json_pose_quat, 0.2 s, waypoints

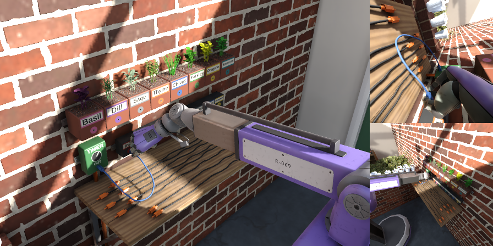R 803 34 95, 61 -7 -79, 11 99 0, 4, tips 15 31 121, 15 67 123, 6 34 78, -8 29 73, -18 31 64. Base. Camera -41 696 878, 58 -62 -53, -73 -68 0
{"arm": {"position": [0.803, 0.034, 0.095], "rotation": [0.324, 0.053, 0.944, -0.020], "gripper": 0.004, "thumb": [0.015, 0.031, 0.121], "index": [0.015, 0.067, 0.123], "middle": [0.006, 0.034, 0.078], "ring": [-0.008, 0.029, 0.073], "little": [-0.018, 0.031, 0.064]}, "base": [0.000, 0.000, 0.000]}

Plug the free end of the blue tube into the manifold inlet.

{"arm": {"rotation": [0.327, 0.051, 0.944, -0.019], "gripper": 0.008, "thumb": [0.014, 0.029, 0.123], "index": [0.015, 0.066, 0.123], "middle": [0.006, 0.036, 0.086], "ring": [-0.009, 0.031, 0.077], "little": [-0.018, 0.032, 0.069]}}
